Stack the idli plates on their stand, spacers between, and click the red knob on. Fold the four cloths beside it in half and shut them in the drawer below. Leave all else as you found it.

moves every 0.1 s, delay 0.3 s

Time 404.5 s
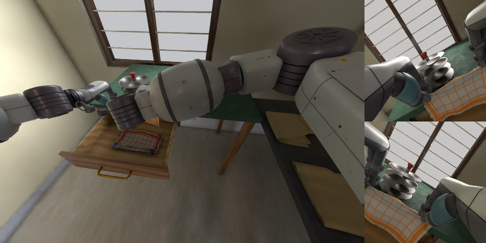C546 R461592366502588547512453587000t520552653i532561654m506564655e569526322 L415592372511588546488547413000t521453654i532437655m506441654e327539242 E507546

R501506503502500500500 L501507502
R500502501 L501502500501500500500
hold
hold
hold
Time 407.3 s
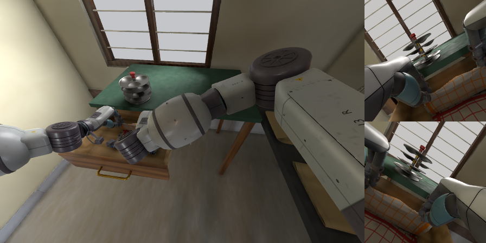C546 R460616356502587549512451586000t520552653i532561654m506564655e559537323 L415617362511587547488548413000t521453654i532437655m506441654e327541240 E507546

R498509486496500500500 L499510486496500500500
R498509486496500501500 L499510486495500501500
R498509486495500501500 L498510486495500501500
R499510486495500500500 L498509486495500501500
R499509488496500500500 L498508487496500501500
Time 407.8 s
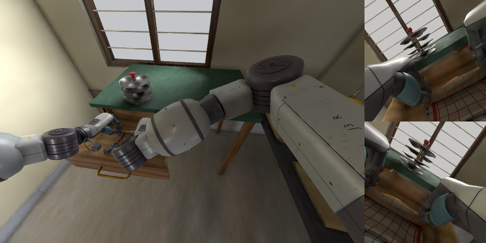C546 R459622348501590543512458590000t520552653i532561654m506564655e558541323 L414622354510591541487542410000t521453654i532437655m506441654e326539237 E507546

R499507490496500500500 L499507490497500501500
R499505493 L499506493497500500500
R499503495498500501500 L499504495
L499502498499500500500
L500500499
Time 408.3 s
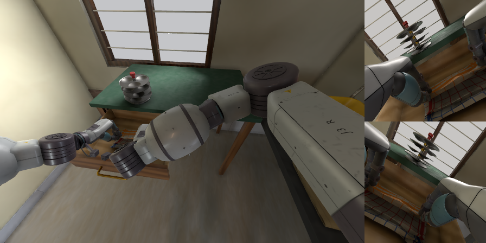C546 R458627341501593535513465593000t520552653i532561654m506564655e558545323 L413627347509594534487535407000t521453654i532437655m506441654e326538235 E507546

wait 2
Ri497486494
R500499499t503512495i498493497m500500498 L500499499t502484494i498507497m500498499
Rt502493499i499509500m499512499 L500498499t500502498i499489501m500485501
R500498498t501480500i499521500m500519500 L500498499t500514499i499480501m500477502
R500498498t502479501i499521501m500518501 L500498499t501517500i499479500m500480501
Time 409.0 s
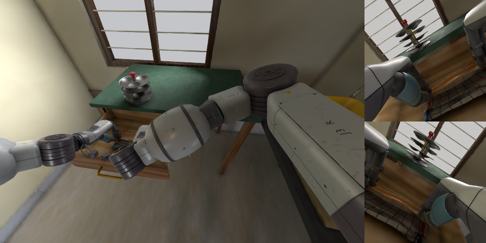C546 R458627340500594534513466593000t520552653i531561654m506564655e558546323 L412627346509594533487534407000t521453654i532437655m506441654e326537234 E507546

R500498499t500486501i499514500m500510501 L499498499i499486498m500489500
R500497499499500500500t500495500m500503500 L499497499499500500500t500505500i500495499
R500496499498500500500 L500496499498500500500
R500492500496500500500 L500493499496500501500
R500489500495500500500 L500489500495500501500
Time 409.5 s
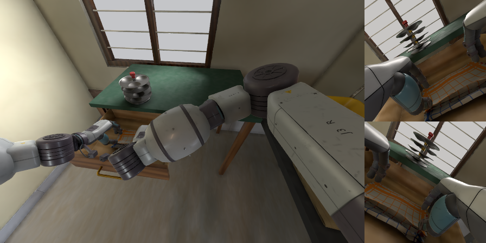C546 R458626339500594534513466593030t521533653i530583655m506584654e558545323 L412626345509594533487534407030t521467653i530416655m506417654e326536234 E507546

R500487500494500501500 L500486501494500501500
R501486501493500501500 L501486501493500501500
R502483502493500501500 L502484502493500501500
R503482503493500501500 L502482502494500501500
R505481504494500500500 L503481503495500501500
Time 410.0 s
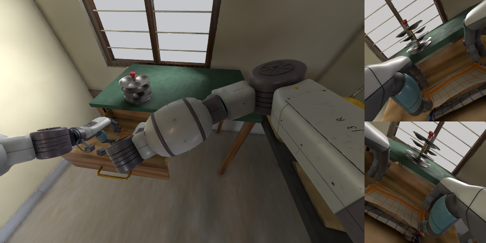C546 R458622339499596527513473595032t521532653i529584654m506584654e561543323 L412622345508596526487527405032t521468653i530415655m506416654e326535233 E507546

R507481504496500500500 L504481504495500501500
R507482504496500500500 L505481505496500501500
R508483505496500500500 L504482505496500501500
R507481505496500500500 L504482505496500501500
R507482504497500500500 L504482505496500501500
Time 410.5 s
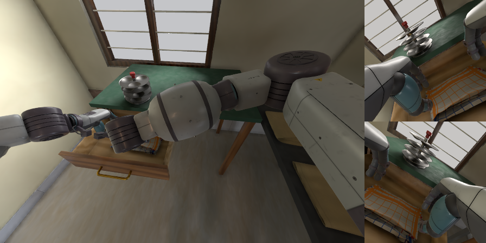C546 R460612340498599516513484598032t521532653i529584654m506584654e568537323 L413613346506599515486516402032t521468653i530415655m506416654e326535235 E507546

R506484504497500500500 L504483505497500501500
R506487503497500500500 L503486504498500501500
R504490502 L502490503498500501500
R503494501499500500500 L502494502
R501497501
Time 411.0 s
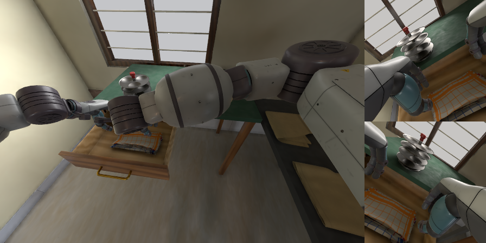C546 R464603342498600510513491599032t521532653i529584654m506584654e574531321 L416603348504600508486509401032t521468653i530415655m506416654e326537239 E507546

hold
hold
hold
B497500500
B487500500
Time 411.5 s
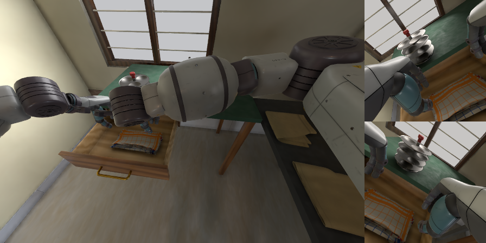C546 R465600342498600508513492599032t521532653i529584654m506584654e576529321 L416600349503600506486507401032t521468653i530415655m506416654e327538241 E507546

B473500500
B460500500
B449500501
B442500501
B438500500
B439500500
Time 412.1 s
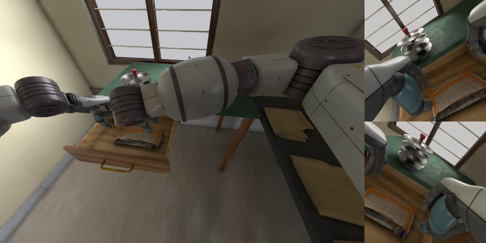C546 R465600342498600507513493599032t521532653i529584654m506584654e576529320 L416601348503600506486506401032t521468653i530415655m506416654e327538240 E507546

B443500500
B451500500
B461500500
B474500501
L500502503 B489500500
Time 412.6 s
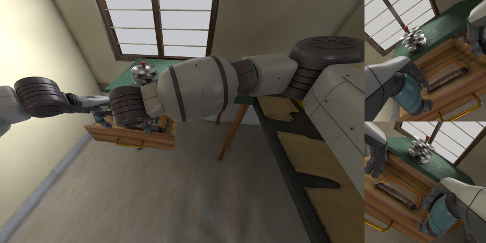C546 R465600343498600508513492599032t521532653i529584654m506584654e576529321 L416600349503600507486507401032t521468653i530415655m506416654e327538241 E507546

hold
hold
hold
hold
hold
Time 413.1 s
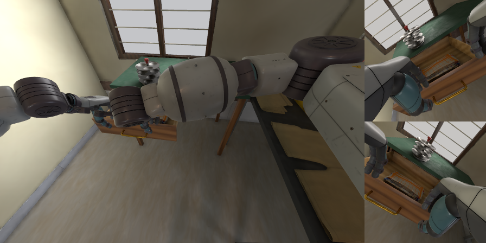C546 R465600343498600508513492599032t521532653i529584654m506584654e576529321 L416600349503600507486507401032t521468653i530415655m506416654e327538241 E507546

hold
hold
hold
hold
R504498500t500499500i500502500m500501500 L500501498502500500500t500501500m500499500
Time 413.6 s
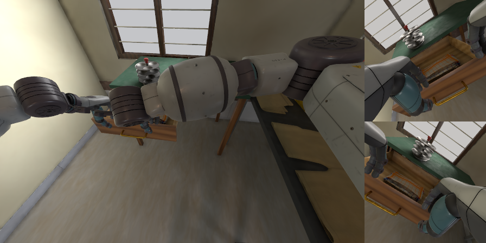C546 R465600342498600508513492599032t521532653i529584654m506584654e576529321 L416600349503600506486507401032t521468653i530415655m506416654e327538241 E507546

R510496501t500495500i500505500m500505500 L501503497505500500500t500504500i500496500m500495500
R518494503t500492500i500508500m500508500 L502506496509499499500t500505500
R524492503500499499500t500490500i500510500m500510500 L503509494512499499500
R528490504 L503511492514499499500
R530489504 L503511492516499498500
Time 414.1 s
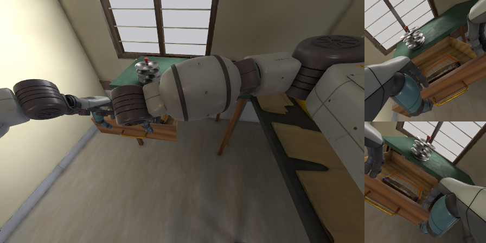C546 R467599343498600508513492599036t521530653i530586654m506586654e578529320 L416601348503599510486510401035t521470653i530414655m506414654e327537239 E507546

R531489505499500499500 L503512492516499498500
R530489505 L503512492516500499500
R530489505 L504513492516500499500
R531489505500500499500 L504513493516499499500
R531489505 L504513493516499498500
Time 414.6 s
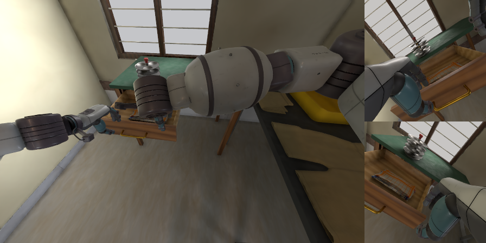C546 R482594345499600508512493599055t521521653i530596654m506596654e593525315 L418606346505593535489536407042t521473653i530411655m506411655e325533232 E507546

R530490505499499499500 L504514493516499498500
R531492505 L505516494516499499500
R531492506 L505517495516500499500
R531492506 L505518495516500498500
R531491506e528494479 L505518495516500498500
